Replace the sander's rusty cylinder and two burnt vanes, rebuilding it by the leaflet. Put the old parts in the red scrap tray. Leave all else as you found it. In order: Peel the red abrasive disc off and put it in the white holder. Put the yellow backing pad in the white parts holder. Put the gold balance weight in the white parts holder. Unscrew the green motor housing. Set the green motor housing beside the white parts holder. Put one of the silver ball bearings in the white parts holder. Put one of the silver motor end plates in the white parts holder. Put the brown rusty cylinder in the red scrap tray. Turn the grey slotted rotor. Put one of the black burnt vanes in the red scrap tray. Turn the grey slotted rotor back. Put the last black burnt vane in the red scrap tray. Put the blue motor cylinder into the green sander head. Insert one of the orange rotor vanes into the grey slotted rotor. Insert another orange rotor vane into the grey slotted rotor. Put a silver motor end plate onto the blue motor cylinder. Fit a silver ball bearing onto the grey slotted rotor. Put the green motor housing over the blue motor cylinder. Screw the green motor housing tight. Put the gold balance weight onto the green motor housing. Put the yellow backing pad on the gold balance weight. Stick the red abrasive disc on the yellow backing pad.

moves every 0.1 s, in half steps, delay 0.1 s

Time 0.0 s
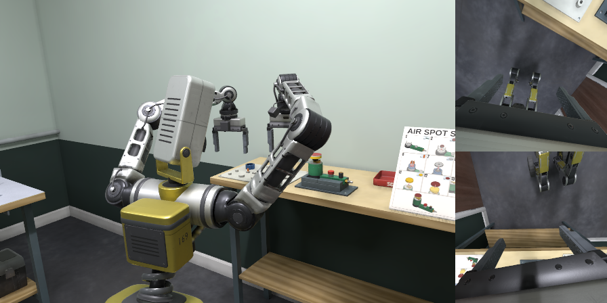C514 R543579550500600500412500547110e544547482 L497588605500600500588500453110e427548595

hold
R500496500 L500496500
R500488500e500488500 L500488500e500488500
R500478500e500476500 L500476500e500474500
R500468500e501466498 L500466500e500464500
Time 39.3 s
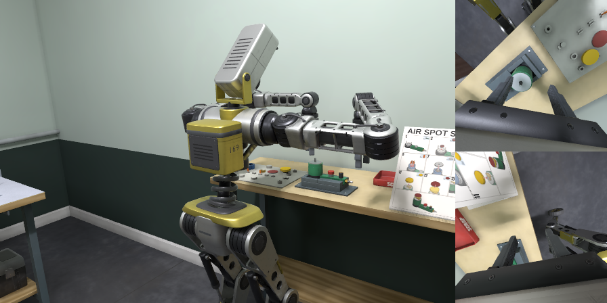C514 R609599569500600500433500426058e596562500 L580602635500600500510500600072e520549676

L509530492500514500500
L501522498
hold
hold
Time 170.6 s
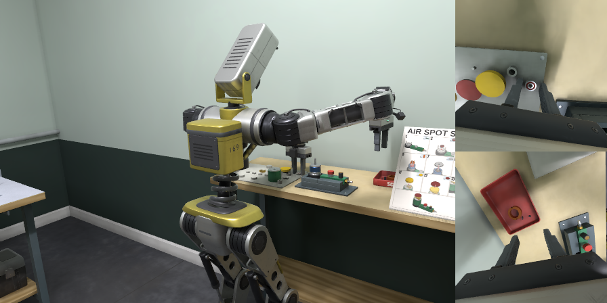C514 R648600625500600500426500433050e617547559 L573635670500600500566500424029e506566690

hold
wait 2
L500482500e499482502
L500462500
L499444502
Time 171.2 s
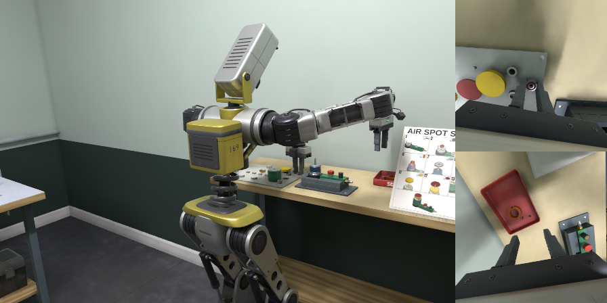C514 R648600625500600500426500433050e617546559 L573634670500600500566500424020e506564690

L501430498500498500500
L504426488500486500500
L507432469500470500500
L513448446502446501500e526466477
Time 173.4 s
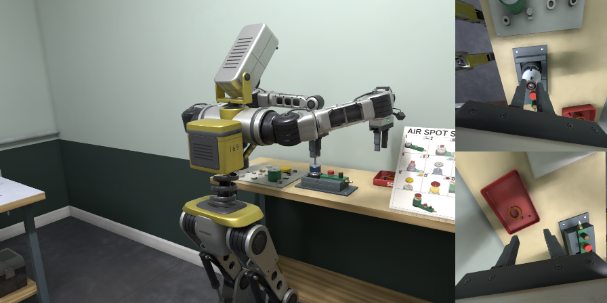C514 R648600625500600500426500433050e617547559 L583605631500600500585500552020e523546671

L500510500
L500510500
L500514500
L500500500
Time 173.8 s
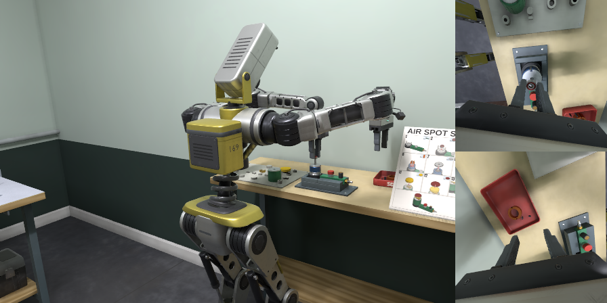C514 R648600624500600500426500433050e617547559 L583606631500600500585500552020e523547672

hold
hold
hold
hold
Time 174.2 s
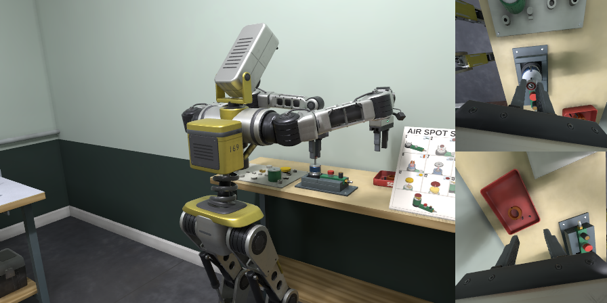C514 R648600625500600500426500433050e617547559 L583606631500600500585500552020e523547671

hold
L500496500
L500492500
hold
hold
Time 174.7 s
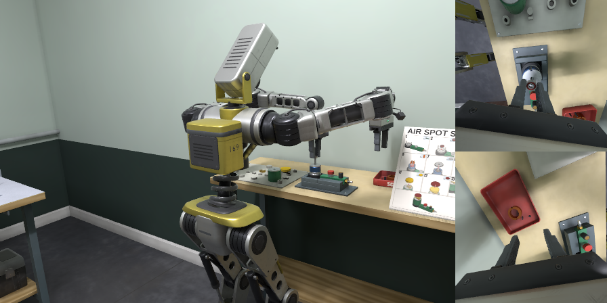C514 R648600625500600500426500433050e617547559 L583605631500600500585500552020e523546671

hold
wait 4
L499504502
L499508502
L500510500
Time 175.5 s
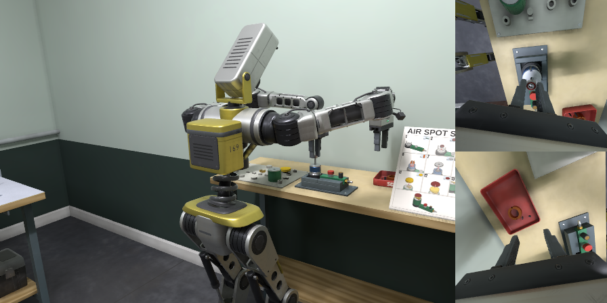C514 R648600625500600500426500433050e617547559 L583606631500600500585500552020e523547672

L500510500
L500500500
hold
hold
hold
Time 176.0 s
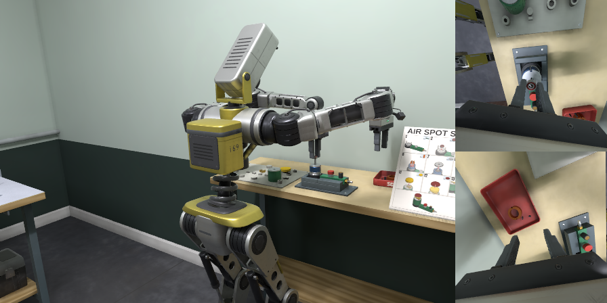C514 R648600625500600500426500433050e617547559 L583606631500600500585500552020e523547672

hold
hold
L500496500
L500492500
hold
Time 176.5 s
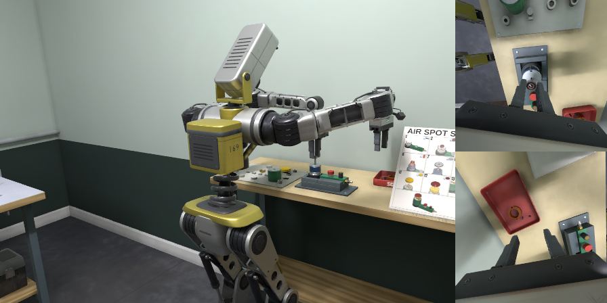C514 R648600625500600500426500433050e617547559 L583606631500600500585500552020e523547672

hold
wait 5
L500504500
L500508500
L500510500
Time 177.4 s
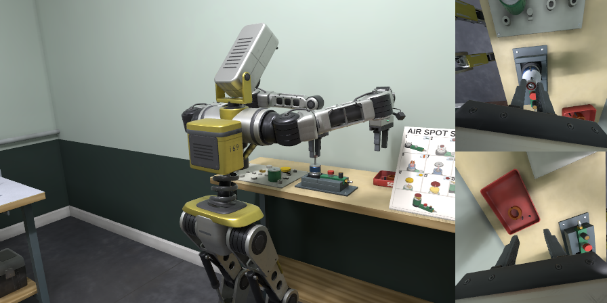C514 R648600625500600500426500433050e617547559 L583606631500600500585500552020e523547672

L500510500
L498510499
L498510499
L500510500
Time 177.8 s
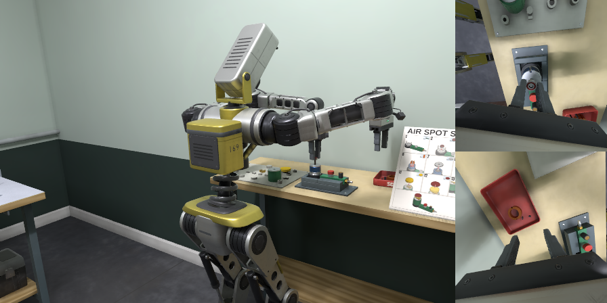C514 R648600625500600500426500433050e617547559 L583608631500600500585500552020e523548672

L500510500
L500510500
L500510500
L500510500
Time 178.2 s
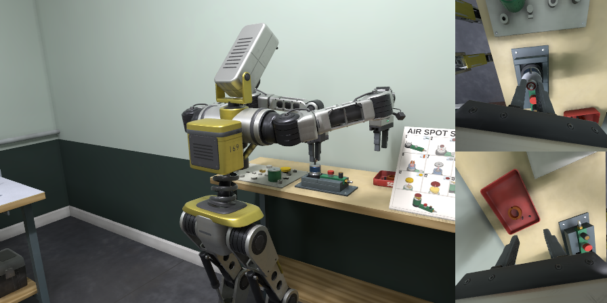C514 R648600625500600500426500433050e617547559 L583610631500600500585500552020e523549672

L500510500
L500508500
L500508500
L500508500
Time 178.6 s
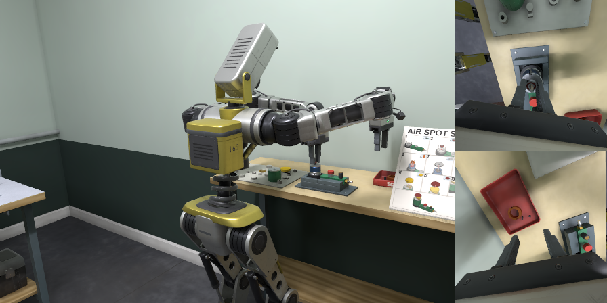C514 R648600625500600500426500433050e617547559 L583612631500600500585500552020e523550672

hold
hold
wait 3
L500502500500500500514
hold
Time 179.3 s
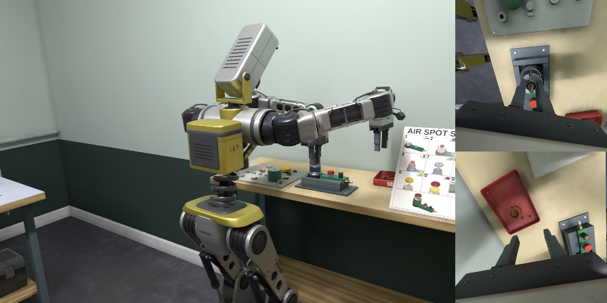C514 R648600625500600500426500433050e617547559 L583613631500600500585500552020e524551672

L500500500
hold
L500490500
L500474500
